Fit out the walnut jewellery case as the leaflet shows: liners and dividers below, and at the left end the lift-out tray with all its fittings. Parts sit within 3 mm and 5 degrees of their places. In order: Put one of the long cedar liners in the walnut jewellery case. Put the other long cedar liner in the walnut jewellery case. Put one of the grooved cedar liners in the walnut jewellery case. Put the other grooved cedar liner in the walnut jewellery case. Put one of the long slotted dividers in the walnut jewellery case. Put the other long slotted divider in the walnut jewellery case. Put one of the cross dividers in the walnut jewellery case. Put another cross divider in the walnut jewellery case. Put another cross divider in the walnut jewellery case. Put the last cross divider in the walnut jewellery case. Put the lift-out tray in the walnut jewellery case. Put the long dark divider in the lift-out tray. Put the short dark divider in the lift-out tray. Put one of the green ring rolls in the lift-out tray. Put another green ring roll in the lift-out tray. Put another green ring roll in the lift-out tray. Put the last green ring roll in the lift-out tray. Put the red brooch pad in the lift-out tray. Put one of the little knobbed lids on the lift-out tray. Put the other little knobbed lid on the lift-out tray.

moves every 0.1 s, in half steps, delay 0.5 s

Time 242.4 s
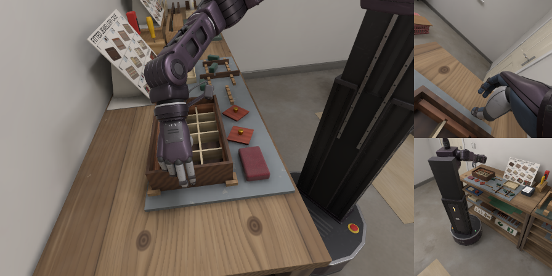C542 R484586321502600498508497400029t513518605i520560606m505560605r492534556l482533550e510528403

R502490523499506501500
R502480555496514501500
R501482595493524501500
R501492619490532501500
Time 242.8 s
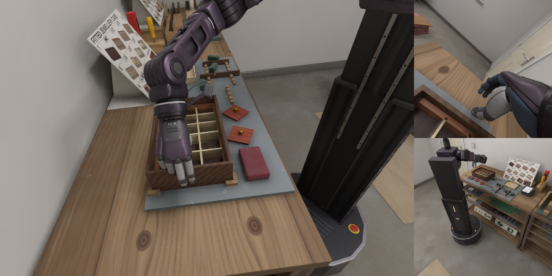C542 R483586322502600497508497400029t513518605i520560606m505560605r492534556l482533550e510528402

R502498635489536502500
R503498636489538502500
R503498639489538502500
R503500642489538502500
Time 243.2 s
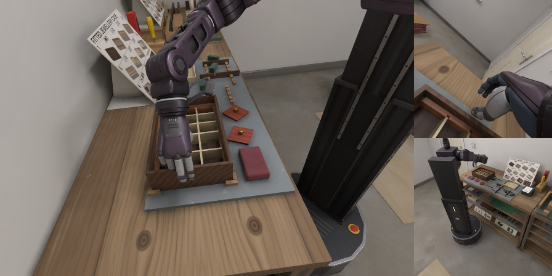C542 R483584326502600496504496400029t513518605i520560606m505560605r492534556l482533550e509527409

R502500643489538502500
R502500640491538503500
R503500623493534504500
R503500603494530505500
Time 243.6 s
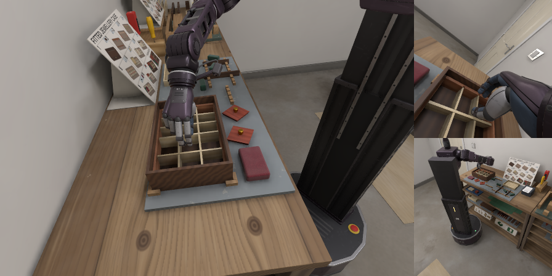C542 R483583350498599489481489402029t513518605i520560606m505560605r492534556l482533550e511525437

R502500588494526505500
R502500572496520504500
R503502560497516503500
R502502550499514501500e520478522
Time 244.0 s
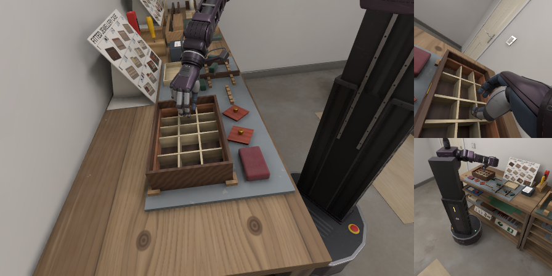C542 R482583378492598483457481412029t513518605i520560606m505560605r492534556l482533550e521517461

R501502545499514501500e516480518
R501502543497512503500
R503502544497512503500
R504500557497516503500
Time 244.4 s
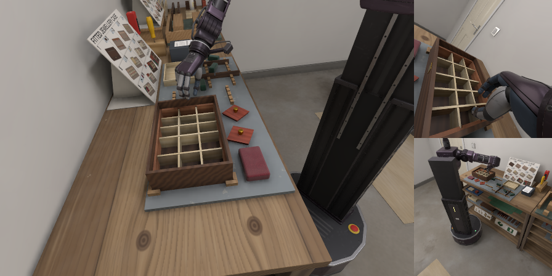C542 R482582396486597481443476421029t513518605i520560606m505560605r492534556l482533550e529510472

R500500571496520504500
R500500582496524504500
R501498595495526507500
R501498613497532508500
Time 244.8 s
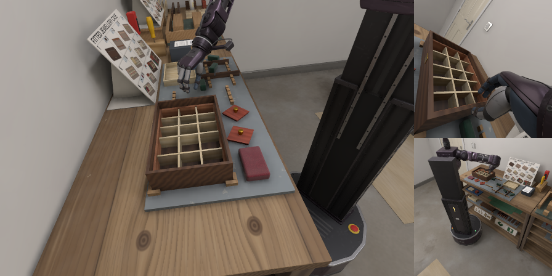C542 R482583405482596480437474427029t513518605i520560606m505560605r492534556l482533550e533507476

R501500630495536510500
R502500637495538510500
R502500637497538511500
R501500636497540511500
